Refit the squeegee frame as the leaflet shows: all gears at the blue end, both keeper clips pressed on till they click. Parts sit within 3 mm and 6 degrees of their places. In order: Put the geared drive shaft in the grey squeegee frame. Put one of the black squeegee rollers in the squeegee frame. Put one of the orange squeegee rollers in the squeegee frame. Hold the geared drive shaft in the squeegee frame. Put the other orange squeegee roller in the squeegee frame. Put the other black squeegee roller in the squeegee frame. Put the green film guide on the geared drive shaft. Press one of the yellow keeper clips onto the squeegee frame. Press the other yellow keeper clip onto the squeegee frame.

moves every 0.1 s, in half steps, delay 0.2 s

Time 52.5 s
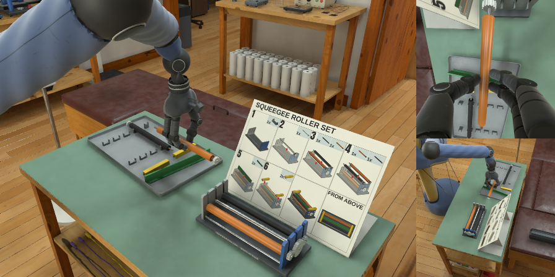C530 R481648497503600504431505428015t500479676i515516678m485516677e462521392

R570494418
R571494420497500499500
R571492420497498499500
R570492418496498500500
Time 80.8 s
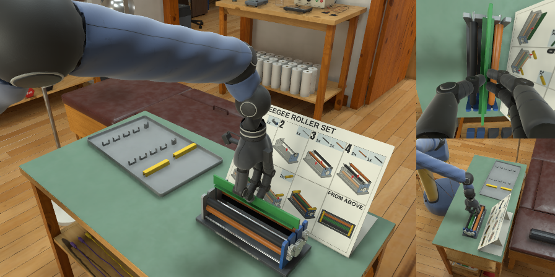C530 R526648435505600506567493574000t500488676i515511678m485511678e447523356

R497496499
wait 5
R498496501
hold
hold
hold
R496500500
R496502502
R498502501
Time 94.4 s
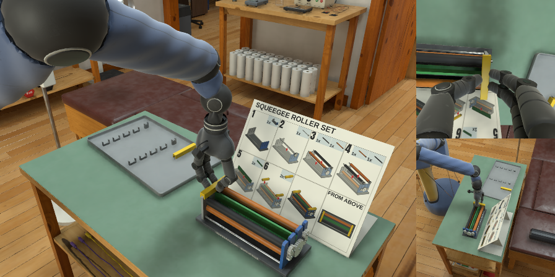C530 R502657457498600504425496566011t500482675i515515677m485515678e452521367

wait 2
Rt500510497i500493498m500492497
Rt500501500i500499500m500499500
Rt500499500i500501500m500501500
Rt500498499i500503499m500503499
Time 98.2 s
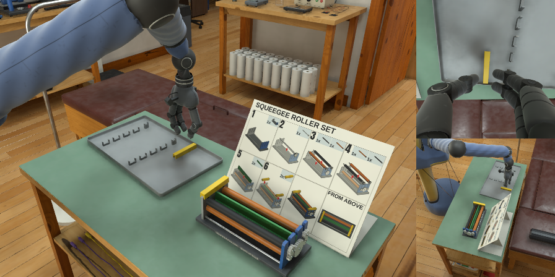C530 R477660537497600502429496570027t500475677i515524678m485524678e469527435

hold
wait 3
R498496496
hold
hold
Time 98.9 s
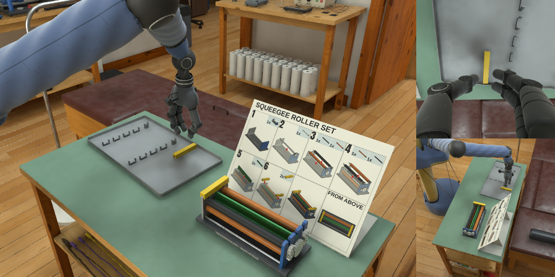C530 R477660537497600503429496570027t500475677i515524678m485524678e469527434

hold
R496506500
R495520498
R492542497500498500500
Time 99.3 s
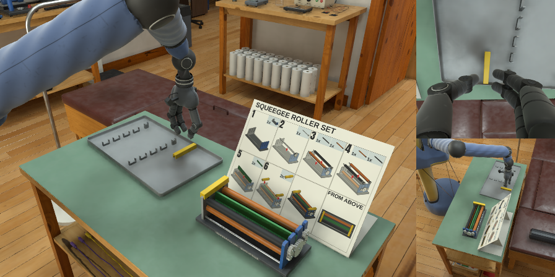C530 R477660537497600503429496570027t500475677i515524678m485524678e469527434

R492556497
R492556497
R493546499
R495532498
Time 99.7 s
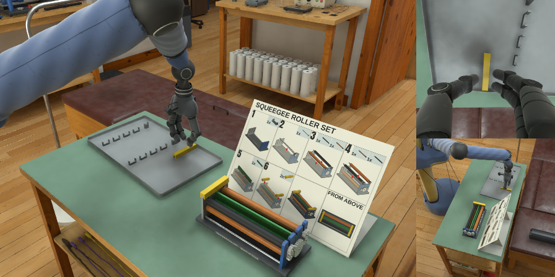C530 R476670537497600502428496570027t500475677i515524678m485524678e471531437

R496520497
R496508497
hold
hold
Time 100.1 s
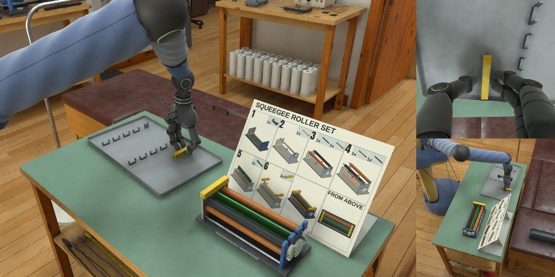C530 R476677537497600502428496570027t500475677i515524678m485524678e472535439

R499496498t500504500i500497500m500496500
Rt500505500i500496500m500495500
Rt500505500m500495500
Rt500505500i500496500m500495500
Rt500505500i500496500m500495500
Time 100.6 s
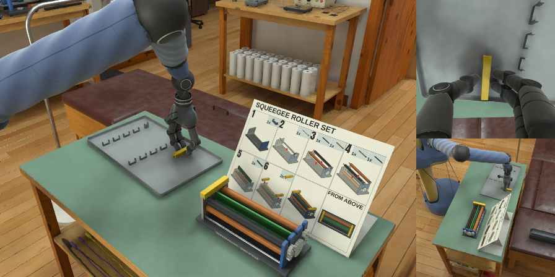C530 R476678537497600503428496570021t500478677i515522678m485521678e473536439

Rt500502500i500496501m500495500
Ri500501500m500498499
Rt500509496i500495498m500493497
Rt500517492i500489495m500488494
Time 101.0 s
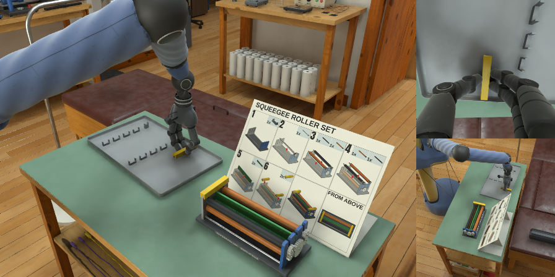C530 R476677537497600503428496570014t500481677i515519678m485518679e473536439

Rt500522490i500484494m500484493
hold
Rt500520491
Ri500485494
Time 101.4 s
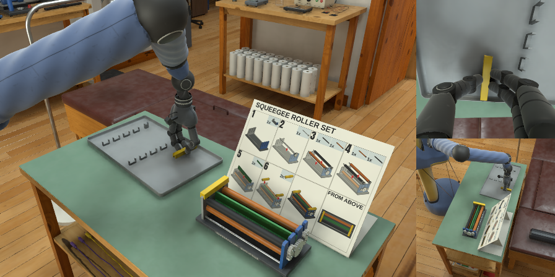C530 R476678537497600503428496570011t500483676i515518677m485516678e473536439

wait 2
R497482499
R498462496
R501434488
R505414475
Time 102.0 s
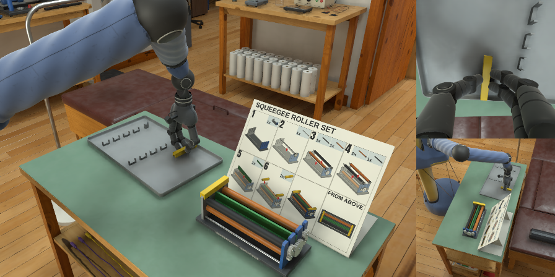C530 R476675537497600503428496570011t500483676i515518677m485516678e472535439

R510410459e498488440
R514420445e499494433
R518436436498498501500e484472440
R521452428e464438453
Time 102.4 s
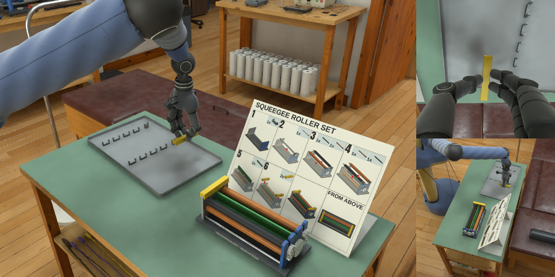C530 R477659531497600503428496570011t500483676i515518677m485516678e471530428

R522460421e456428455
R523468411e467452441
R527478405
R532488397
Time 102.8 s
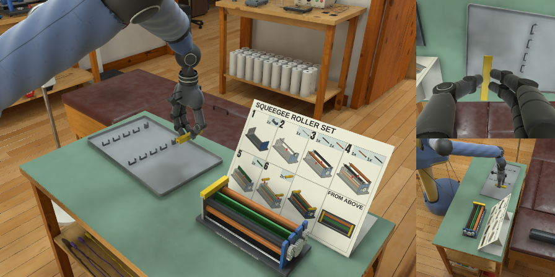C530 R482649515497600503428496569011t500483676i515518677m485516678e465520414

R533492395497498499500
R533494395e473484435
R535492395e470482439
R539494398e473486444
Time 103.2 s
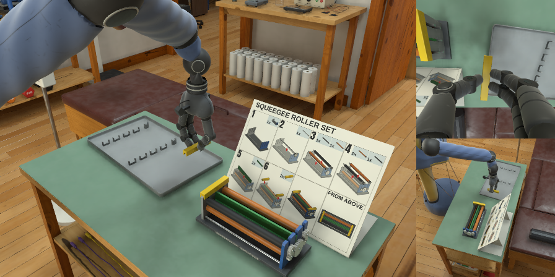C530 R490647493497600503427496568011t500483676i515518677m485516678e460516396

R544494400e472486451
R547496401499498498500e473488458
R553494402e476490463
R556494405e483492473
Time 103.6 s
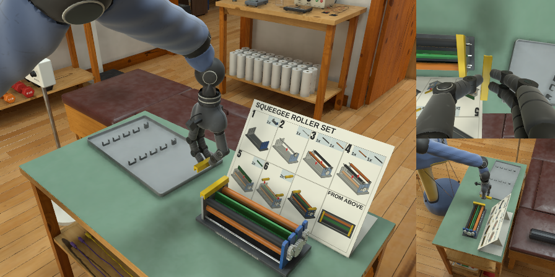C530 R498647474497600503427496568011t500483676i515518677m485516678e452512382

R560494408
R564494412
R568494414497498499500
R573494419
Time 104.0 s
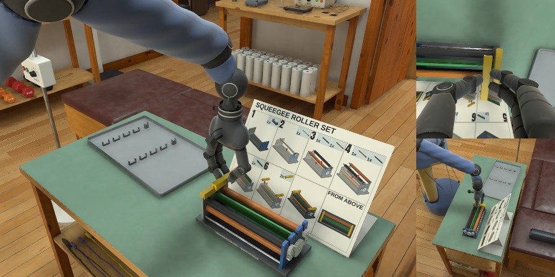C530 R512647451497600503426496568011t500483676i515518677m485516678e447509374

R574494422
R577496423
R577496423
R576498426499498498500
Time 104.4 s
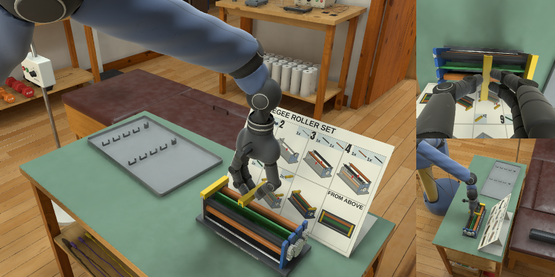C530 R529646434497600502426496567011t500483676i515518677m485516678e446509373

R574500430
R560508442
R541514458
R523514474
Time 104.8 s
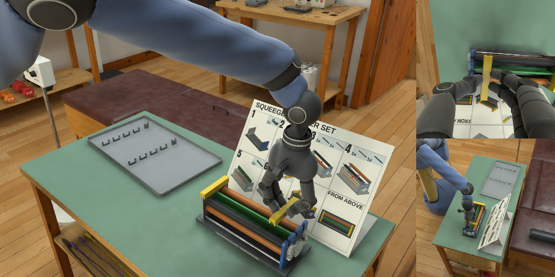C530 R545647418497600502425496566011t500483676i515518677m485516678e450512375

R508512489
R501508497
hold
R497500499
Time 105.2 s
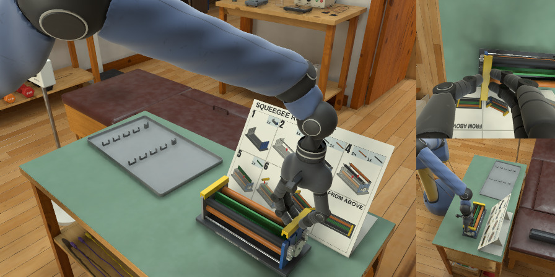C530 R550650414497600502425496566011t500483676i515518677m485516678e453515376

R497500499t500519492i500484493
hold
hold
hold
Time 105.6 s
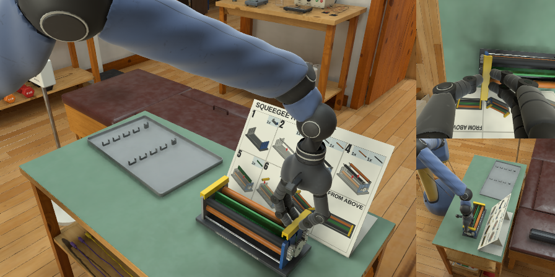C530 R550651414497600502425497566011t500483676i515517677m485516678e453516376

hold
hold
R498496501
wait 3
R497500499
R495502498
R495502498499498498500
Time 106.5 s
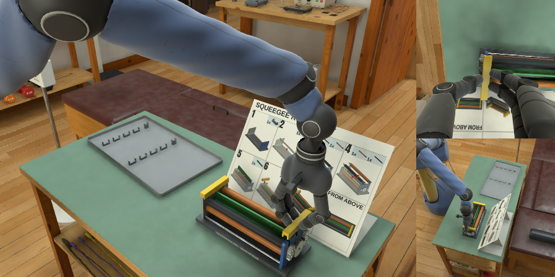C530 R550651414497600502425497566011t500483676i515517677m485516678e453516376

R496500497
R496502497
R497504499
R497506499
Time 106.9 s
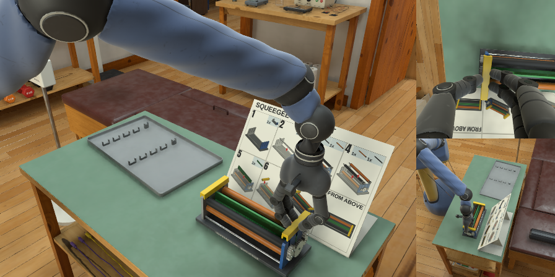C530 R550652414498600501424498565011t500483676i515517677m485516678e453516376

R497508499
R497510499
R497510499
R497510499
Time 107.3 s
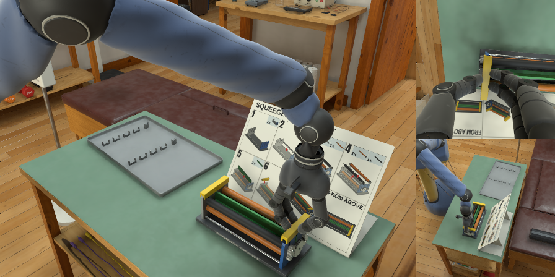C530 R550654413498600501424498565011t500483676i515517677m485516678e453517375

R497510499
hold
R498504501
hold
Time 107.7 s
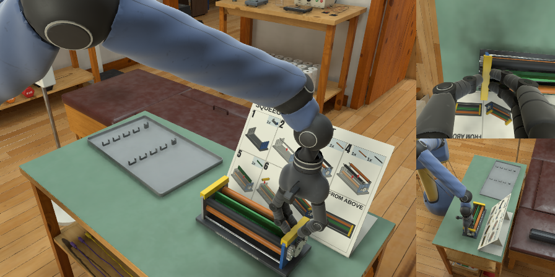C530 R550657413498600501424498565011t500483676i515517677m485516678e454518375

hold
R498500501
R498496501
R498494501
R498490501
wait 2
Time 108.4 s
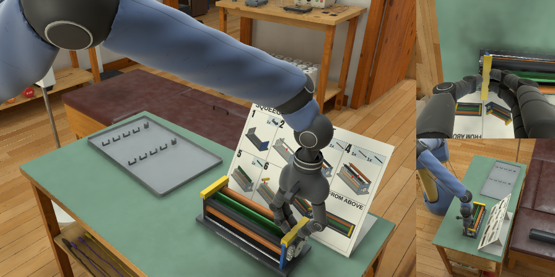C530 R550656413498600501424498565011t500483676i515517677m485516677e454518375

Rt500515494i500489496m500489496
Rt500505498i500496499m500496499
Rt500499500i500501500m500501500
Rt500498500i500502500m500502500
Rt500497499i500503499m500503499
Rt500497499i500504499m500504499
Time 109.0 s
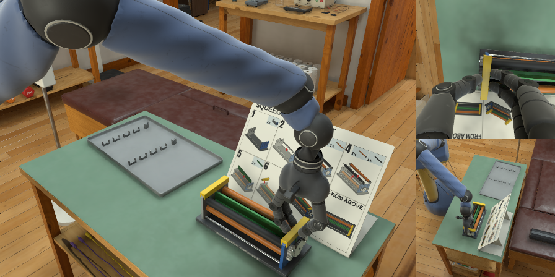C530 R550656413498600501424498565015t500481677i515519678m485518678e454518375

Rt500490500i500509500m500509500
Ri500507501
Ri500505501
Rm500503500
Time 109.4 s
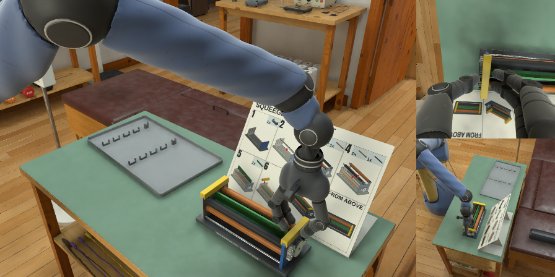C530 R550656413498600501424498565028t500474676i515525677m485524678e454518375

R497494499
R497482499
R497466499
R493438499
R488414499
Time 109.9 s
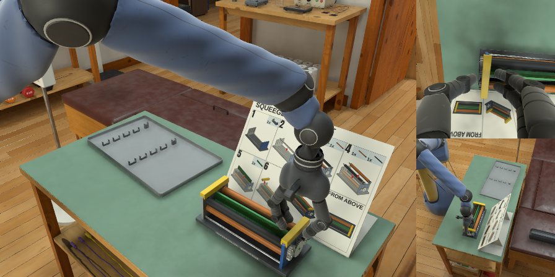C530 R550655413498600501424498565036t500470677i515528678m485528678e454517375

R475406500
R462414500
R462438500
R469460501
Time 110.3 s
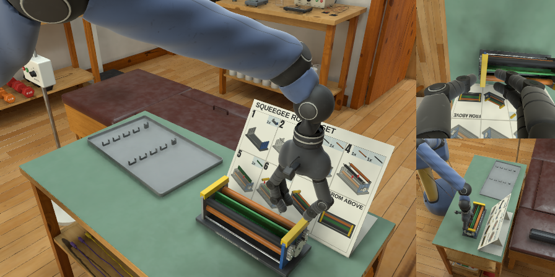C530 R548639413499600501424498565036t500470677i515528678m485529678e447509375

R478478500
R487486500
R491492500
R493492499
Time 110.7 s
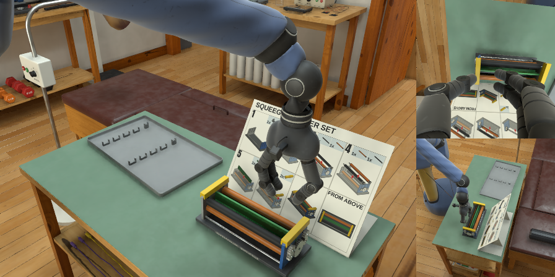C530 R541629413499600501424498565036t500470677i515528678m485529678e440502373

Re507502510
hold
hold
hold
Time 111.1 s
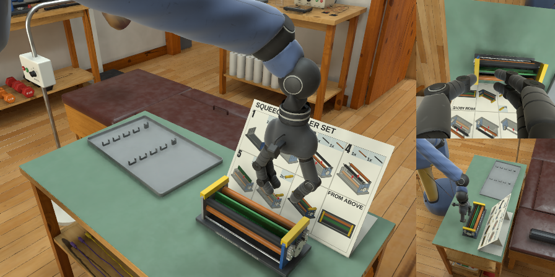C530 R540628413498600502424498565036t500470677i515528678m485529678e439501373

hold
hold
hold
hold
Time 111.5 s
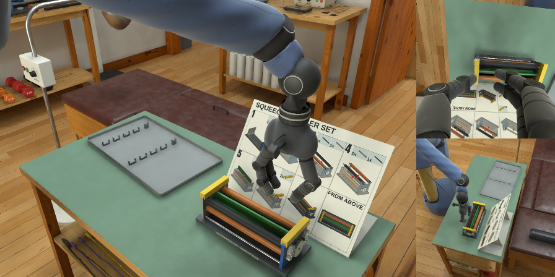C530 R540628413498600501424498565036t500470677i515528678m485529678e439501374

hold
hold
hold
hold
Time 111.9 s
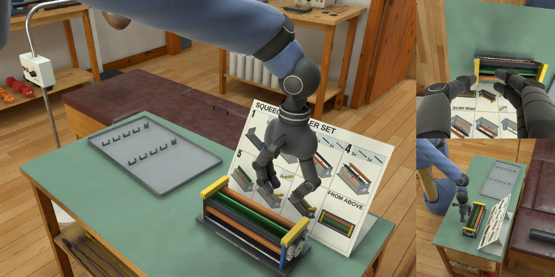C530 R540628413498600501424498565036t500470677i515528678m485529678e439501374

done
